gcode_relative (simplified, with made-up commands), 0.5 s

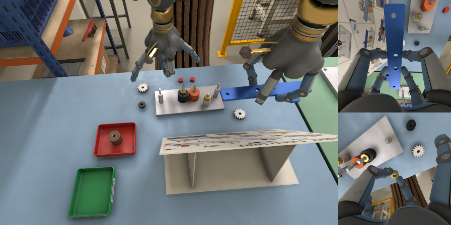R 450 -219 104, 0 0 -100, -99 -13 0, 18, tips 0 -18 179, 131 0 169, 0 19 179, -131 0 169. L 699 24 210, 0 0 -100, -79 -61 0, 55, tips 0 38 179, 37 -1 178, 1 -37 178, -37 1 178. Base. Camera 961 -308 630, -52 9 -85, 22 97 -3

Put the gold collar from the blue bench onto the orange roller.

T1 G91 G1 X81.1 Y76.9 Z27.8 A0.3 B-0.2 C0.5 S3.1
T1 M100 (index) -9.2 0.0 5.2
T1 M100 (ring) 11.9 0.0 6.1
T2 G91 G1 X0.3 Y0.3 Z-0.2 A0.0 B0.0 C0.0 S40.1
